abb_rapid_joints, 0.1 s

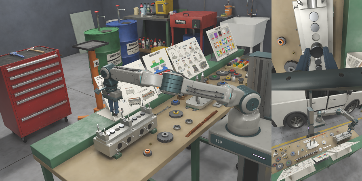R joints 30 67 -74 57 62 90 95, 420 -553 226, 0 0 -100, 2 -100 0, 28. Torso joints 568. Base. Camera 1236 511 906, -62 -67 -40, -70 71 -9
MoveAbsJ [30.2,67.4,-73.7,56.9,62.4,89.8,95.0], vmax, fine, tool0;
g_MoveTo 28.3;
Set_torso [568.3];
Set_base [0.0,0.0,0.0];

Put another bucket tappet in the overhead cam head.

MoveAbsJ [30.2,67.5,-73.7,57.0,62.4,89.7,94.9], vmax, fine, tool0;
g_MoveTo 0.1;
Set_base [0.1,0.0,0.0];
